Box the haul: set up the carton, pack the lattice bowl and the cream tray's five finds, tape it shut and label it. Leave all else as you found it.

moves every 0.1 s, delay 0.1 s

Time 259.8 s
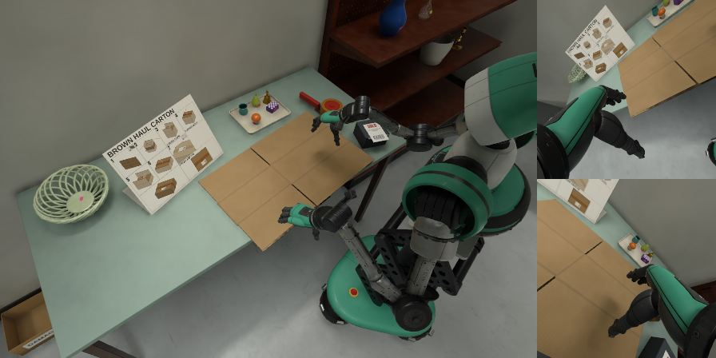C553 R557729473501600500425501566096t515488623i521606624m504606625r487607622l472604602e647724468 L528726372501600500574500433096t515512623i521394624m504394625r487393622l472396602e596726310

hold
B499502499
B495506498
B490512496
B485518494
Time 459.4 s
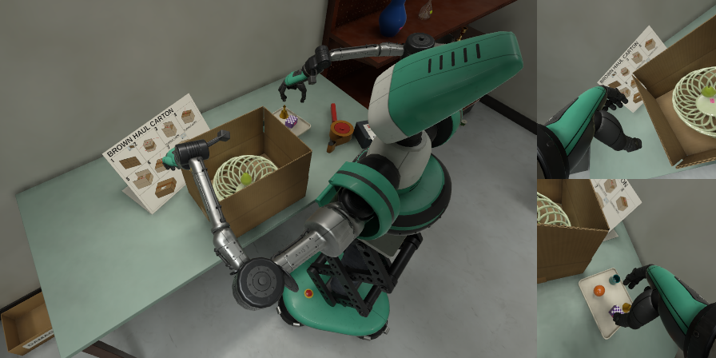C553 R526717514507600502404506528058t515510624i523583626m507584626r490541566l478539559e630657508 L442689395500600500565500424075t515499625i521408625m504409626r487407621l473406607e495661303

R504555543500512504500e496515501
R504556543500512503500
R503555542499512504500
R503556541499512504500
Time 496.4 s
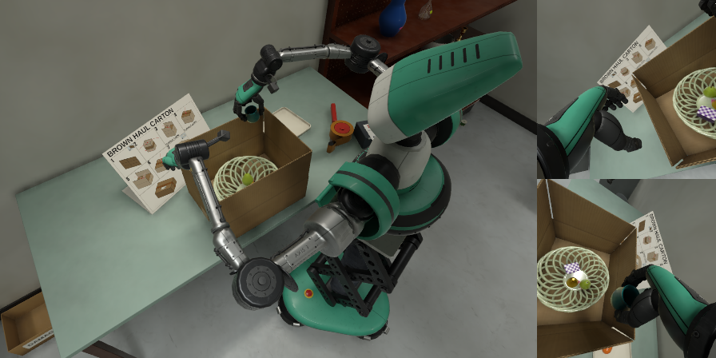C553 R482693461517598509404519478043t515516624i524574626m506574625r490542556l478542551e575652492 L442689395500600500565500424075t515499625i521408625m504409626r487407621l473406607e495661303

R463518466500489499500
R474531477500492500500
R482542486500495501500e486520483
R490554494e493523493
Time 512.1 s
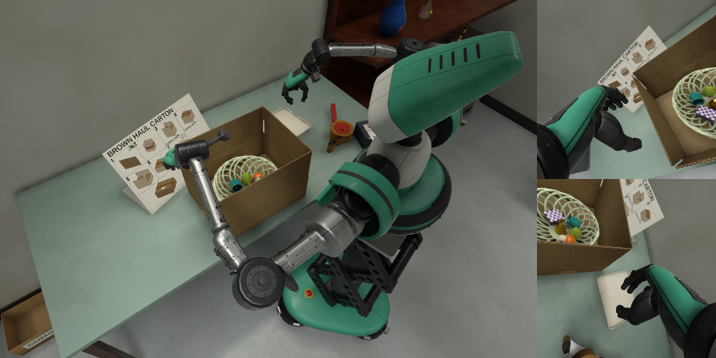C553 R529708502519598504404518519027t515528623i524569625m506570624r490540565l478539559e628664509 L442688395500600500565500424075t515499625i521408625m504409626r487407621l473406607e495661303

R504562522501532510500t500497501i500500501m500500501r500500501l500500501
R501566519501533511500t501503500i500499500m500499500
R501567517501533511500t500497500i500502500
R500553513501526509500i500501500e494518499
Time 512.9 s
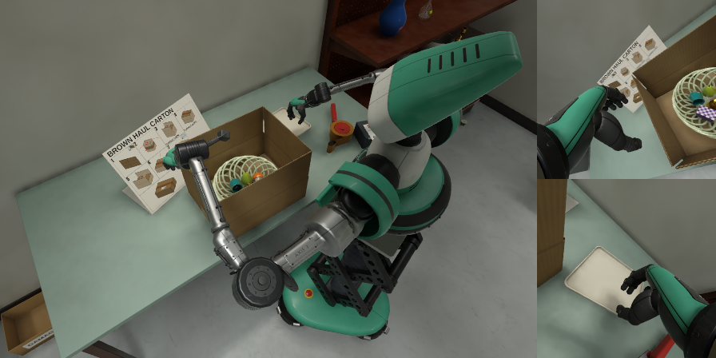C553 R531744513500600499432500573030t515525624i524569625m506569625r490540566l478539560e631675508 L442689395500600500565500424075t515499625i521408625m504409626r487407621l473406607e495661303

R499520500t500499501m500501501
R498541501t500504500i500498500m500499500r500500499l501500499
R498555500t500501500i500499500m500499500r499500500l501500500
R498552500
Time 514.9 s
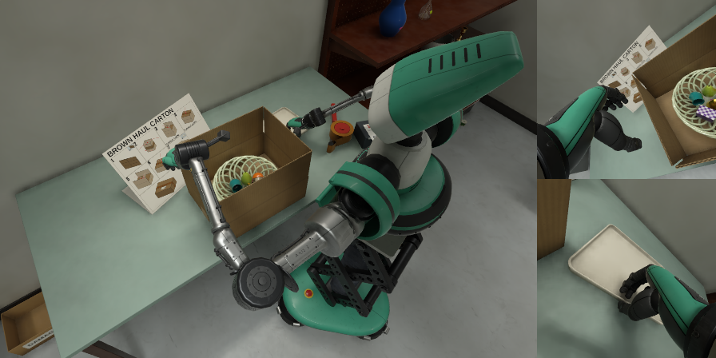C553 R529774514499600501431499573012t515533624i524562626m506558625r490540566l479539560e623687506 L442689394500600500565500424075t515499625i521408625m504409626r487407621l473406607e495661303

Ri500493499m500495500
Ri500493499m500495500
hold
Ri499495500
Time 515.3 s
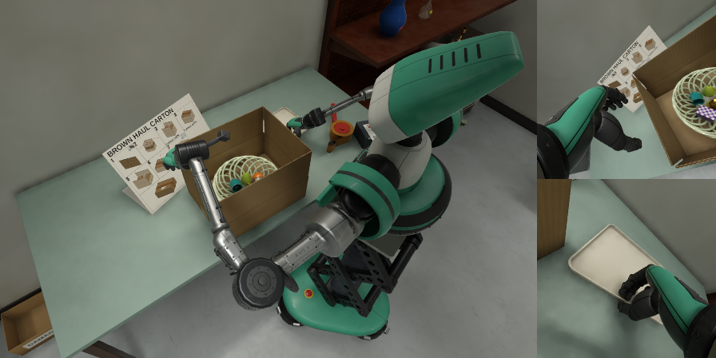C553 R529774514499600501431499573007t515532624i524557625m506552625r490540566l479539560e623687506 L442689394500600500565500424075t515499625i521408625m504409626r487407621l473406607e495661303

Rt500506499i499497499m500498499r500500499
Rt502521493i497491496m499491495r500500497l500500498
Rt504533485i496485492m498485491
Rt505535483i497486493m498483490r500500497l501500497
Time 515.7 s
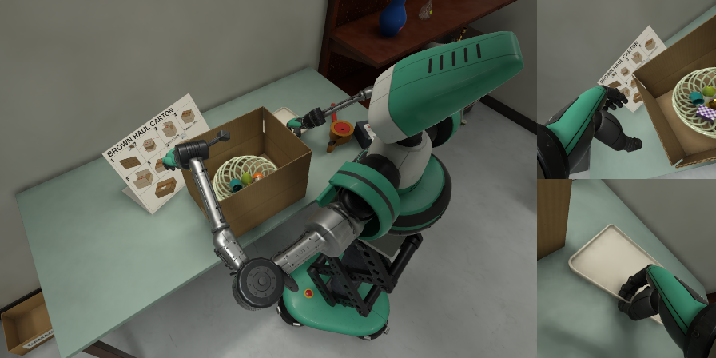C553 R530774513499600500431499573000t515536624i523550624m506550624r490540565l479539558e623687506 L442689394500600500565500424075t515499625i521408625m504409626r487407621l473406607e495661303

Rt504533483r500500497
Ri496488494r500500497l501500497
Ri494490495r500500497
Rt504533483i495489495r500500497l500500498
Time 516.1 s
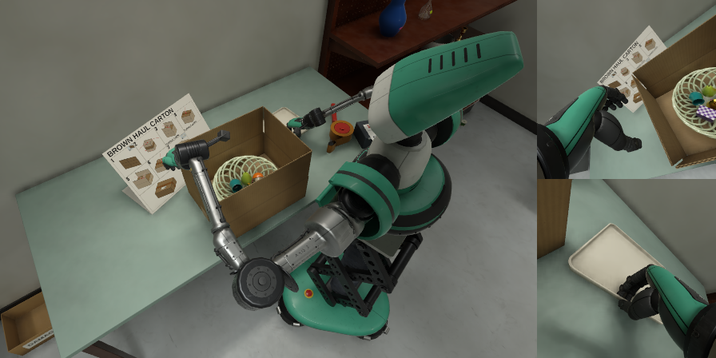C553 R530774513500600500431499573000t515537623i525550624m506549624r490540562l479539556e623687506 L442689394500600500565500424075t515499625i521408625m504409626r487407621l473406607e495661303

R495503503499502500500i498487494m498483490r500501497l500500498
R484503508499504500500
R473503513500505500500r500501498l500501498
R469503515500505499500
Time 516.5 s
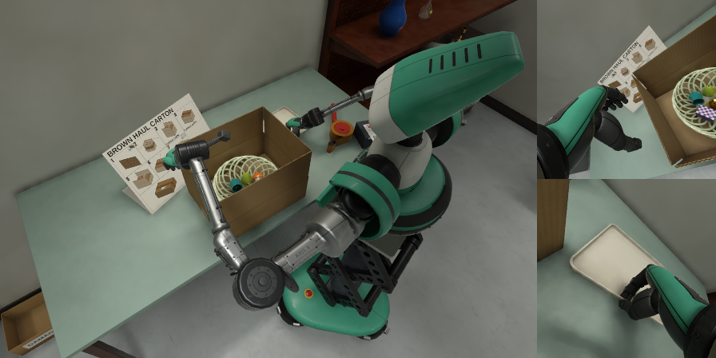C553 R527774514499600500433500574000t515537623i518549623m506549624r491540558l479539553e620688505 L442688394500600500565500424075t515499625i521408625m504409626r487407621l473406607e495661303

R469503516500505499500
R472503518500504500500t504534483i502487494r499501499l500501499
R475503521500503500500
R479503525e475500495
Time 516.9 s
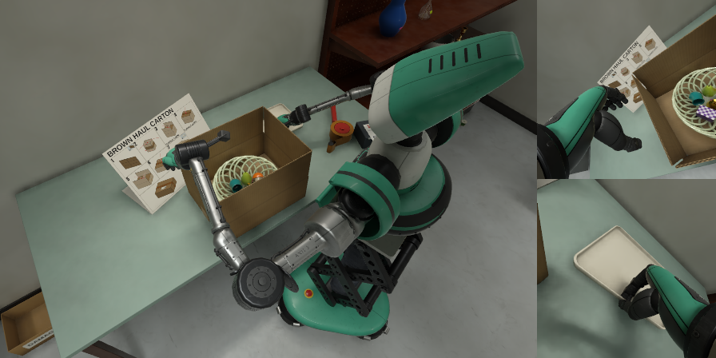C553 R514774521500600500438500578000t515537623i518550624m506549624r490541557l479541551e606690503 L442689394500600500565500424075t515499625i521408625m504409626r487407621l473406607e495661303

R481503528501499499500t503534483i501487494r500502499l500501500
R484503531501498499500
R486503532501497499500
R487503533501497499500t502534483i500488494
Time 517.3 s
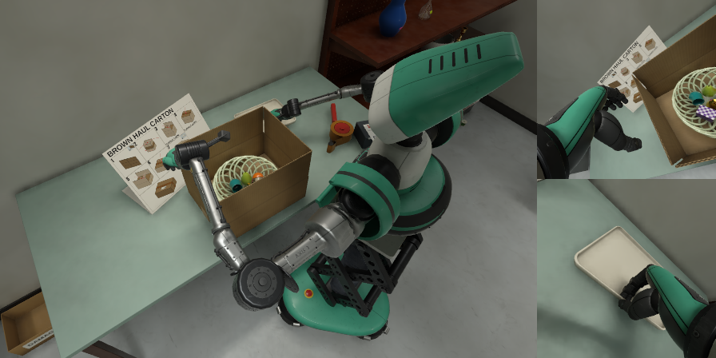C553 R507774531501600501437500578000t515536624i520550624m506548624r490543556l478542551e599690501 L442689394500600500565500424075t515499625i521408625m504409626r487407621l473406607e495661303

R490503526
R495503515
Ri499490495m498484489
hold
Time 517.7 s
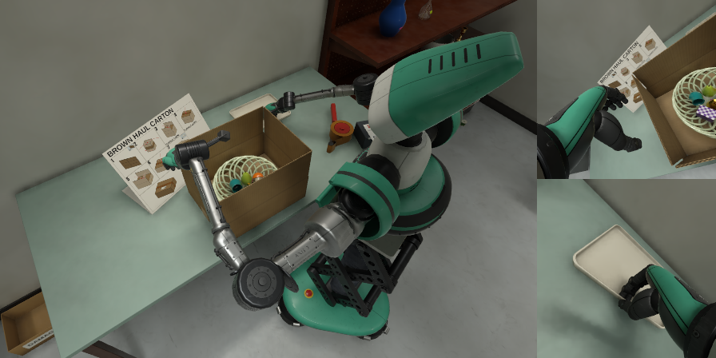C553 R503774540502600501435500576000t516536624i522550624m506549624r490543556l478542551e593691498 L442689394500600500565500424075t515499625i521408625m504409626r487407621l473406607e495661303

hold
Rt500518493i499495498m499491495
Rt499500500i499500500m501500500
Rt500499500i500501500m500501500
Rt500499500i500502500m501502500
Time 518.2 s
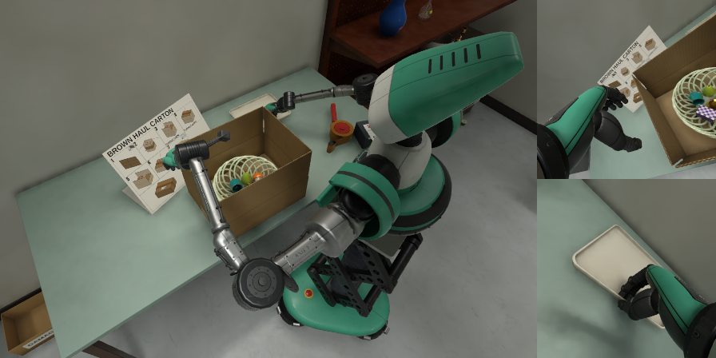C553 R503774540501600502435500576000t516534624i523550624m506549624r490543556l478542551e593691498 L442689394500600500565500424075t515499625i521408625m504409626r487407621l473406607e495661303

Rt500499499i500503500m500503500
Rt500499499i500504500m500503500
Rt499493500i500512502m500515501r500498504l501498502
Rt499490501i501519502m500519501l500499502
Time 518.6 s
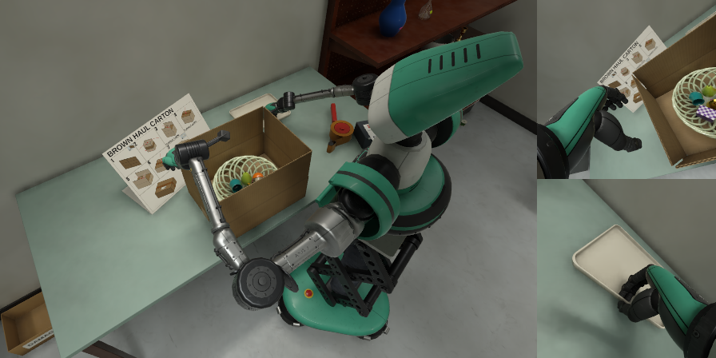C553 R503774540501600502435500576007t516531623i523553623m506554623r490543557l478541552e593691498 L442689394500600500565500424075t515499625i521408625m504409626r487407621l473406607e495661303

Rt499493501i501521502m500521501r500498507l501498505
Rt500499501i501519502m500515501l500500504
Ri500514502m500509501r500500504l500499503
Rm500504501r500500502l500500502
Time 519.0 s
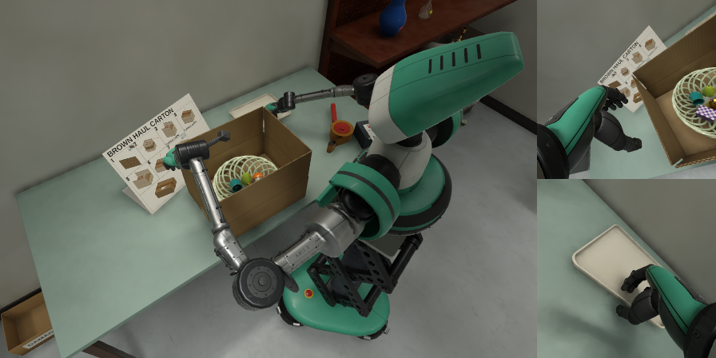C553 R503774540501600502435499576032t515525625i523570624m506574624r490541563l478540556e593691498 L442688394500600500565500424075t515499625i521408625m504409626r487407621l473406607e495661303

Ri501507502m500500501r500500502
R500502500m500498501l500500502
R501496500i501504502m500496501
R500487500i501502501m500495500r500500501
R500475501i501498500m500494500l501500501
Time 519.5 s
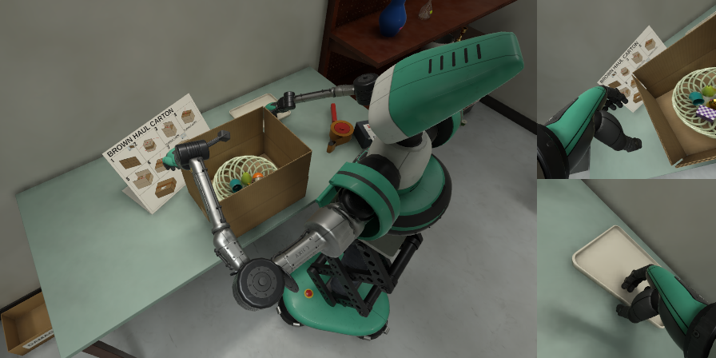C553 R503774540501600502435499576033t515526625i524575626m506574626r490541565l478540559e593690499 L442689394500600500565500424075t515499625i521408625m504409626r487407621l473406607e495661303

R500465500i500493499e509481510
R501458499i499493499m500497500
R501454499
R501464499
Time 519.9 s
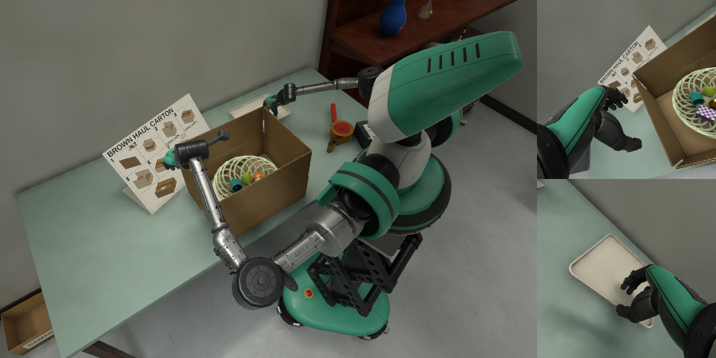C553 R503759540501600502435500576027t515526625i524569626m506568626r490541566l479540560e598682503 L442688395500600500565500424075t515499625i521408625m504409626r487407621l473406607e495661303

R500480500500499499500i500499500
hold
hold
hold
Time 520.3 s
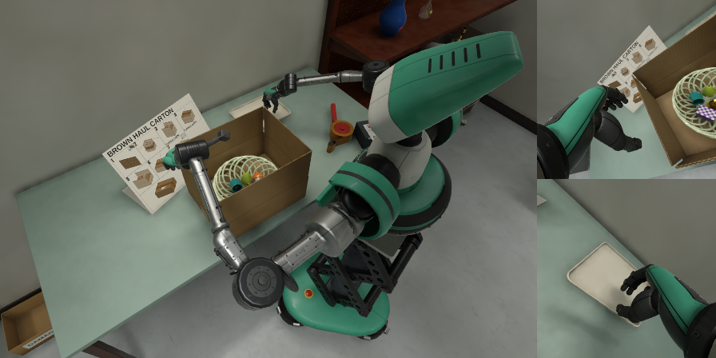C553 R503752540502600502435500576026t515526625i523568625m506567626r490541566l479540560e599680504 L442689395500600500565500424075t515499625i521408625m504409626r487407621l473406607e495661303

hold
Rt500496500i500505501m500502500r500499501
Rt500484502i500517503m500512502r500497512l501498505
Rt500471501i499530501m499524502r498509538l501500525
Rt500468498i498530497m498530500r497540553l497523545
